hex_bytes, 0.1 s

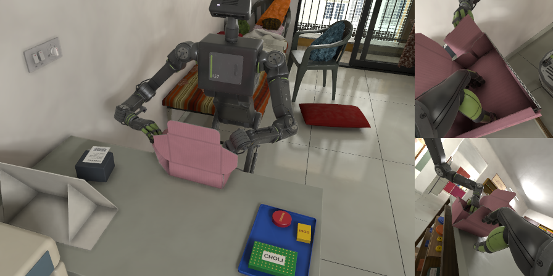R -199 851 1266, 53 73 -44, 57 -69 -45, 59, tips 16 17 127, 21 90 128, 4 93 126, -12 99 122, -28 96 106. L 42 907 1125, -2 100 -1, 96 2 -28, 79, tips 15 2 124, 21 -92 126, 4 -92 125, -13 -93 121, -28 -95 107. Base. Camera 1703, 1 55 84, 100 -3 0

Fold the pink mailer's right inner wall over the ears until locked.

79D8BD84782B87575E9C48008008007FF7E97F28007EB7F380080080080080080080080080080080080036F8008008007F87EC801800800800800800800800800800800800800
